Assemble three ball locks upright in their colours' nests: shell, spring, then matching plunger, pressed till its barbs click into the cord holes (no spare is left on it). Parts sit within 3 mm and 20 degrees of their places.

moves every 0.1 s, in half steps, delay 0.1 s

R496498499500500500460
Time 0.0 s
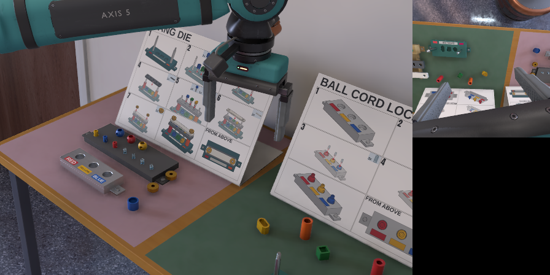C533 R522635460500600500409500542110

R490504511500498500460
R480514529500496500460
R466528554500494500460
R453540576500490500477
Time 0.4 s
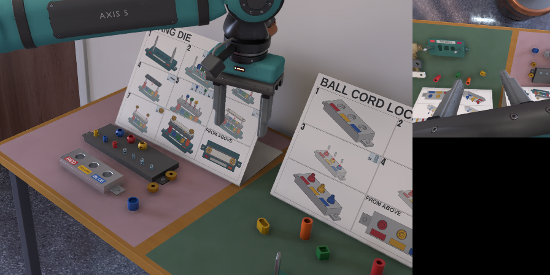C533 R520637463500600500409500541053

R445548589500488500500
R440550594502488498500
R442552595502488498500
R442552595502488500500
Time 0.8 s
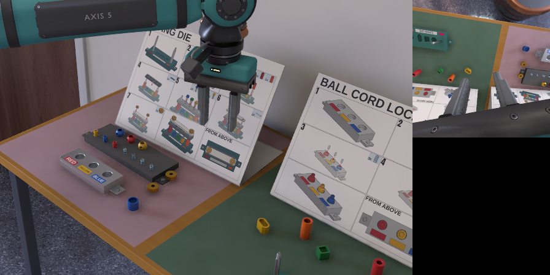C533 R510647479500600500406500534041

R442552595500488500500
R442552595502488500500
R442550595502488500500
R442550595502488500500
